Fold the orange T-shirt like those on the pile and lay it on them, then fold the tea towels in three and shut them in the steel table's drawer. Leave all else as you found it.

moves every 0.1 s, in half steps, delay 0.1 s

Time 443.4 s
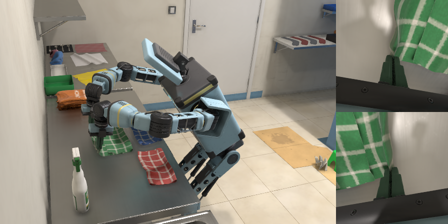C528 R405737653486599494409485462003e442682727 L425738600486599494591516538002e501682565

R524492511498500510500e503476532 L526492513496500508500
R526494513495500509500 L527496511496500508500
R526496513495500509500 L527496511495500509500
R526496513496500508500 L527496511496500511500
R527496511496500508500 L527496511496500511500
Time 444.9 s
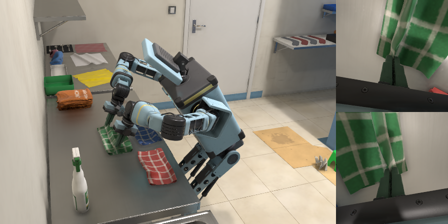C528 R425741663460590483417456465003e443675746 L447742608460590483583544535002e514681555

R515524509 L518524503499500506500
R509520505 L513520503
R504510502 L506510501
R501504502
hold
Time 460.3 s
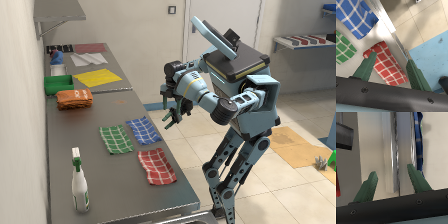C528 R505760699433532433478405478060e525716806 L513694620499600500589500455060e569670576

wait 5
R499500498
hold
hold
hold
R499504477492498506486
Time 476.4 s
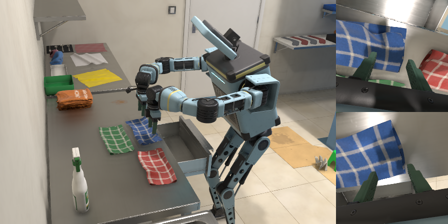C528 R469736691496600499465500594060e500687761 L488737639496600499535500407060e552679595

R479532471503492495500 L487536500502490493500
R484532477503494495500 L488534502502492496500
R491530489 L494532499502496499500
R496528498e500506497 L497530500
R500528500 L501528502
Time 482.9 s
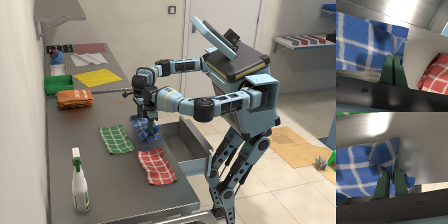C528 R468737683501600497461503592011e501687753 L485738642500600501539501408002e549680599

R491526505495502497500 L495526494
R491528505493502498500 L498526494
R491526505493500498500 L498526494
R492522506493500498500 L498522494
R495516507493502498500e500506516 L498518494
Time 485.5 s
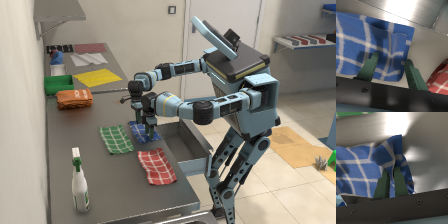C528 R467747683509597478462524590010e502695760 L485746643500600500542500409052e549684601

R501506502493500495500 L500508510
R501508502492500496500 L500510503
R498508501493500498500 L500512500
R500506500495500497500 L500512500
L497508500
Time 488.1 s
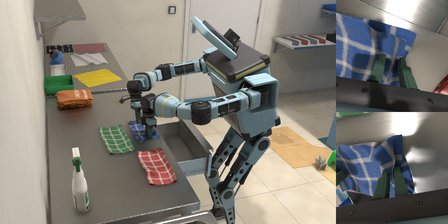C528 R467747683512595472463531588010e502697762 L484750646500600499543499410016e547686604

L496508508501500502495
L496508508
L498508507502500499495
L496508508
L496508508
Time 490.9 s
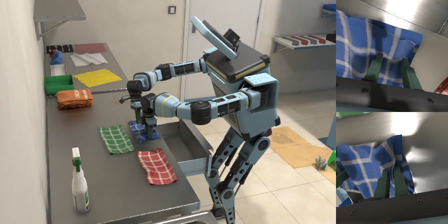C528 R467747683512595472463531588010e502697762 L484750647500600500544500410042e547686604

L504506492500500497507
L504506492
L504508492500500500506
L504508492
L502506493
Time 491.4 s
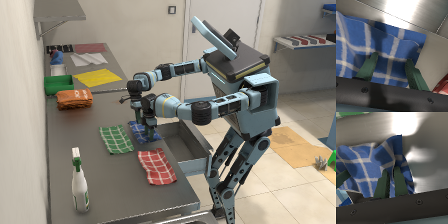C528 R467747683512595472463531588010e502697762 L485750645500600499544499410055e548686603

hold
L500508497
hold
hold
L500506497
hold
L500508497
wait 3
L502508499497500497500
hold
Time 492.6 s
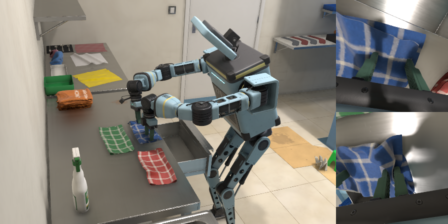C528 R467747683512595472463531588010e502697762 L485750644500600499544499410055e548686603

L499508498499500498500
hold
hold
R498508501
hold
L502508499
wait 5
L500510500499500498492
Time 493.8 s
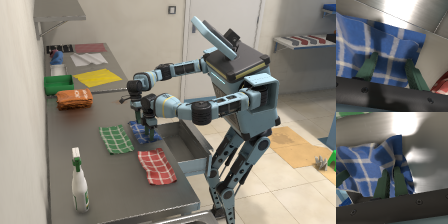C528 R467747683512595471463531588010e502697762 L485750644501600498544498410055e548686603

L498510501
L498510504499500498490
L498508504499500498494
L498510504500500500490
L498510504
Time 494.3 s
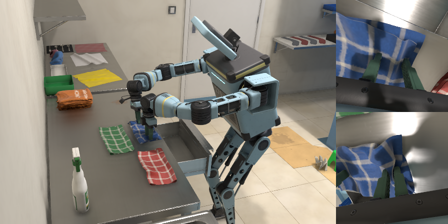C528 R467747683512595471463531588010e502697762 L484750646501600498544498410034e547686604

L498508504499500498495
L497508505
L497510505499500498493
L498510504500500500500
L500508503500500500494
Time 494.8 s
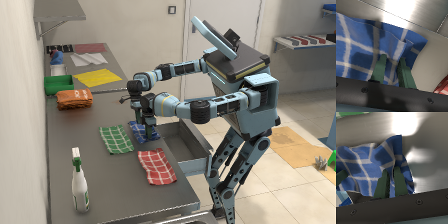C528 R467747683512595471463531588010e502697762 L483750647501600497544497410023e546686606

L498508504
L497510505499500498493
L498510507
L499508506500500500494
L498508507
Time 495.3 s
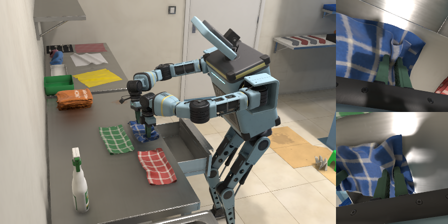C528 R467747683512595471463531588010e502697762 L483750648501600497544497410005e546686607

L497510505
L497510505
L498508504
hold
hold
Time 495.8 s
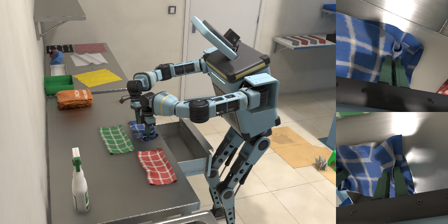C528 R467747683512595471463531588010e502697762 L482750649501600497544497410005e545686608

hold
L500510500
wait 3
L502508499502500499507
L502508496
L503506495499500498512
L504506492499500498500
L505506491500500500507
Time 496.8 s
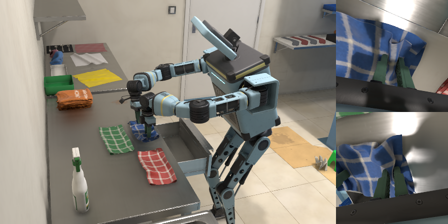C528 R467747683512595471463531588010e502697762 L483750648501600497544497410019e546686607

L504506489
L504506492499500498508
L505506491
L505506491502500499508
L504506489
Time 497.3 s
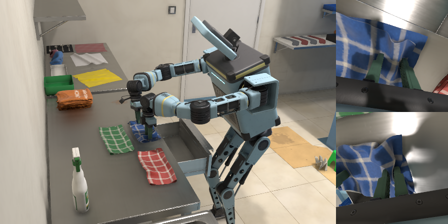C528 R467747683512595471463531588010e502697762 L484750646501600498544498410041e547686605

L504506492499500498507
L504506492
L504506492500500500508
L505506491
L505508491500500500508
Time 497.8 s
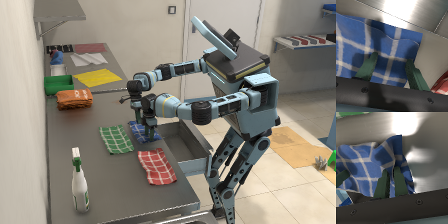C528 R467747683512595471463531588010e502697762 L485750644501600498543498410056e548686603

L504506489
L504506492503500500507
L504506492
L505506491503500500508
L505506491503500500500
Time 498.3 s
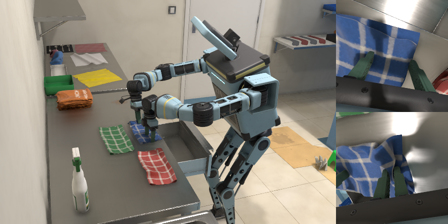C528 R467747683512595471463531588010e502697762 L486750642500600500543500410078e550686599

L502506493503500500500
hold
L500506497
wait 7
L500508497
L500510497500500500500
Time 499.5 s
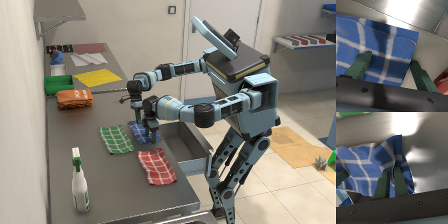C528 R467747683512595471463531588010e502697762 L486750641499600502543502410078e550687598

L502510496503500500500
hold
L500512497
hold
hold
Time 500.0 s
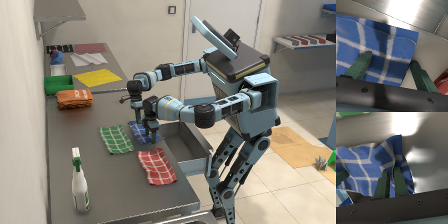C528 R467747683512595471463531588010e502697762 L486750641499600503543503410078e551687598

L500510497
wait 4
L500510497500498500495
L500510500
L498510504500500500492
L498510507
L498510507502500499495
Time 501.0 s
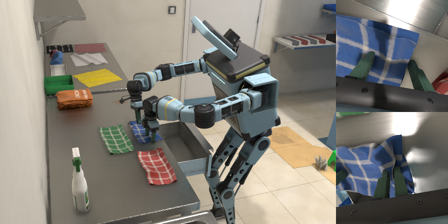C528 R467747683512595471463531588010e502697762 L486750641498600503544503410066e551687598

L496510508
L496512508500500500494
L496510508501500502500
L498510507503500500494
L496510508
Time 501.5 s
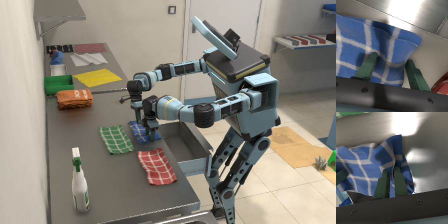C528 R467747683512595471463531588010e502697762 L486750643498600503544504410053e550687599

L495510509500500500493
L496510511501500502500
L496510508503500500495
L496512508
L496510508503500500493
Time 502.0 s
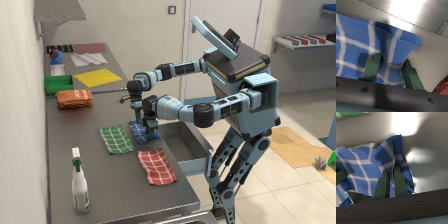C528 R467747683512595471463531588010e502697762 L485750644498600504544505410042e549688600

L496510511
L496510508503500500495
L496510511504500502500
L496510508504500502493
L496512511
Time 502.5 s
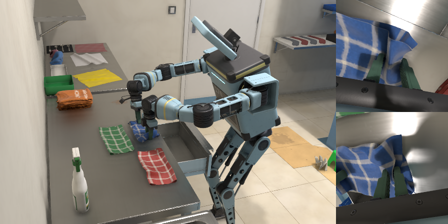C528 R467747683512595471463531588010e502697762 L484750645497600506544507410027e549688600

L496510511504500502494
L495510512505500503500
L495510509504500502494
L495510512
L495510512503500500493
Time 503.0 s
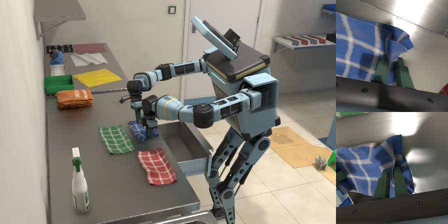C528 R467747683512595472463531588010e502697762 L484750647496600508544509411017e549688600

L496510511
L498512504500500500496
hold
hold
hold
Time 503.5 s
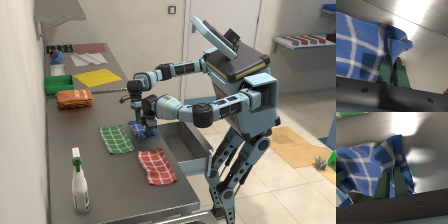C528 R467747683512595471463531588010e502697762 L483750648495599509544510411008e549688601

hold
L500510500
hold
L500512500
hold
hold
L500510500
hold
L500512500
hold
hold
L500510500
hold
L500512500
hold
hold
L500510500
hold
L500512500
hold
hold
L500510500
hold
L500512500
hold
hold
L500510500
hold
L500512500
hold
hold
L500510500
hold
L500512500
hold
hold
L500510500
hold
L500512500
hold
hold
hold
L500510500
hold
hold
L500512500
hold
hold
hold
L500510500
hold
hold
L500512500
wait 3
R500496503503500500500 L500498500502502499500
R500484503504500502500 L500484500
R500476500505500503500 L500472500503502500500
R503472500 L501468502503504500500
R504472499504500502500 L503470500
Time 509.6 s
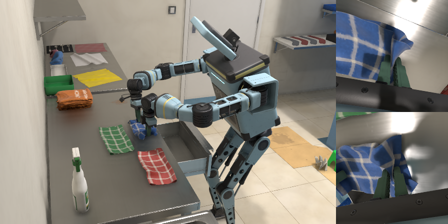C528 R467743683511596474463528589010e501695762 L483746648496599511542512410008e549686600

R506474501 L506472501501502502500
R508476501503500500500 L507472499
R508476501 L507472499
R508476501503500500500 L506472501502500499500
R507476502e498480501 L507472502502502499500
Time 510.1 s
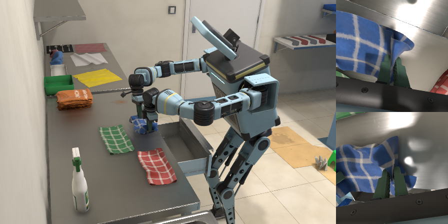C528 R469736683510597476463526589010e501691762 L484738649495599512541513410008e550683598

R506476501503500500500 L507474499
R506476501 L507474499
R506488501 L506486501
L501494502501500502500
hold
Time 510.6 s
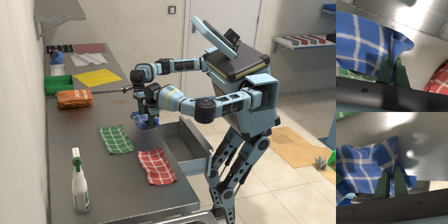C528 R471730683510597478463524590010e501688762 L486732649495599512540513409008e551680597

hold
R521498504501502502500 L518498500500502500500
R543496506503502503500 L539496504500504500500
R552494507503502503500 L548492505
R550494508503504500500 L546492506503502500500
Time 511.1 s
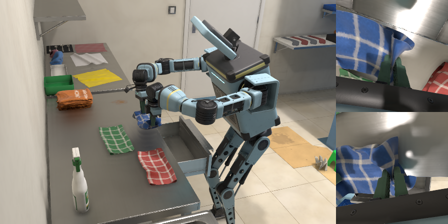C528 R476729684508597479463523590010e501688766 L491731649494599513538514409008e554680592

R549494509503504500500 L545494504503504500500
R549496506503502500500 L545496504
R548500508503502500500 L543500506500504500500
R545504507503502500500e500498513 L542504507
R543506506503502500500 L541506505500504497500
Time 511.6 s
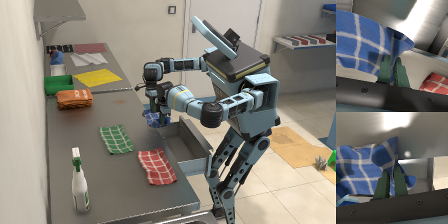C528 R490729686506598481466520592010e501689770 L503730651494599514536516408008e559681586

R543504506503502500500 L539506504500504497500
R545506507503502500500 L541506503500504500500
R545506507503502500500 L541508503500504500500
R545506507503502500500 L539506504500504500500
R542508507503502500500 L538508505
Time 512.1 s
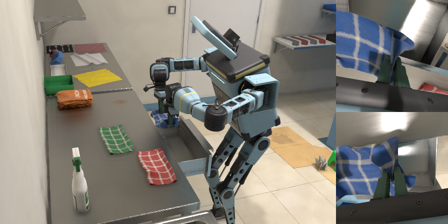C528 R502730688505598483467518593010e502690772 L514731652495599515533516407008e563682582

R538524505 L535524505500502500500
R535538505503504500500 L531540503499504498500
R532546505 L530546502e511516491
R528546503 L527546501500502500500
R518550503 L517548502
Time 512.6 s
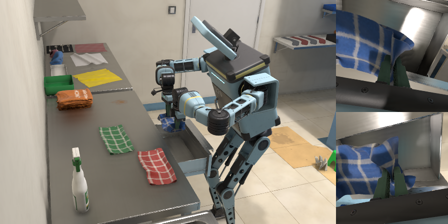C528 R512739689505599485469516594010e503696773 L523740653495599514530515406008e566686579

R506552501 L506552501
R500552500e504520502 L498554501
R500552500e504518502 L498552501
R498552501 L500552500
R500552500 L499552498
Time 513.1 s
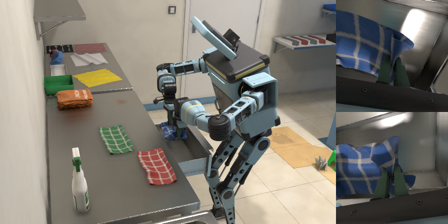C528 R513753689505599485469516594010e504702773 L525754653496599514530515406008e567694580

R500554500 L500554500
R500554500 L500554500
R500552500 L498552501
R500552500 L500552500
R500552500 L500552500
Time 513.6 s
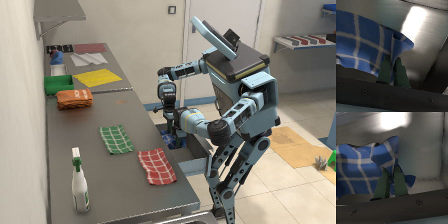C528 R513769689505599485469516594010e507709773 L525770653496599514530515406008e567702582

R502550499 L500550500
R502530499 L500532500
R500510500
hold
hold
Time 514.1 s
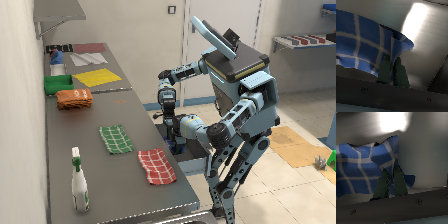C528 R513776689505599485469516594010e509713773 L525777653495599514530515406008e568705583

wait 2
R500504500 L500504500
R500506500e499496498 L500506500
R500510500501502502500 L500510500
R500510500 L500510500
R500512500 L500512500
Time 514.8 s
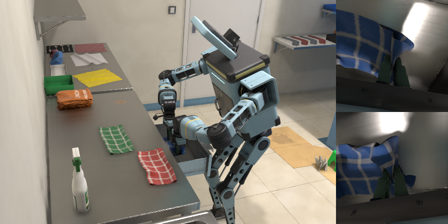C528 R513778689504599486470515594010e509713773 L525779653496599514530515406008e568706583

R498510501 L500510500
R500510500 L500512500
R500512500 L500512500
R500512500 L502512499499500498500
R500512500 L502512499
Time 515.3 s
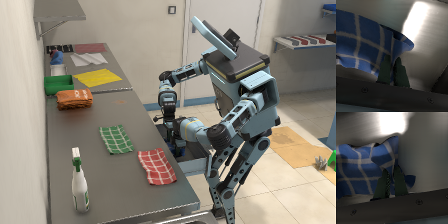C528 R513781689504599486470515594010e509714772 L525782653496599514530514406008e568707584

R500510500 L500512500
R500510500503500500500 L500512500
R500512500 L500510500
R500512500 L500510500
R500510500 L500510500
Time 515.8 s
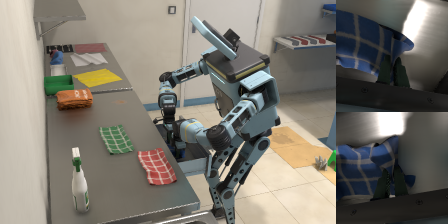C528 R513784689504599487470514594010e510716771 L525785653496599514530514406008e568709584

R500510500 L500512500
R500512500 L500512500
R500512500 L500512500
R500510500 L500510500
R500510500 L500510500497500500500
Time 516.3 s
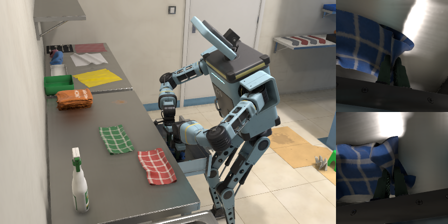C528 R513787689504599487470514594010e511717771 L525789653496599514530514406008e568710585

R500510500 L500512500
R501512502 L500512500
R501512502503500500500 L500512500
R500512500 L500510500
R498512501 L500512500
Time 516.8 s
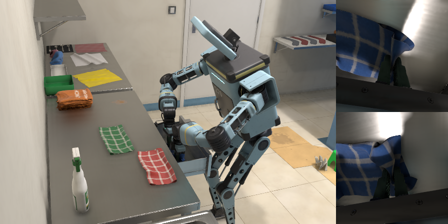C528 R513790689504599488470513595010e511718770 L525791653496599513530513406008e568712586

R498512501 L500512500
R500510500 L501512502
R502510499 L501512502
R500512500 L500512500
R500498500 L500496500
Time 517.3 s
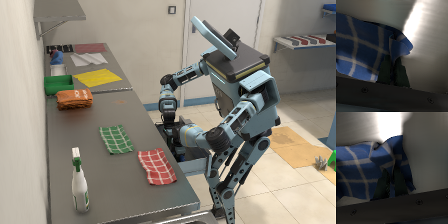C528 R513792689504599488470513595010e512719770 L525795653496599513530513406008e568713587

hold
hold
hold
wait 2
L499502498
R498502501 L499504498
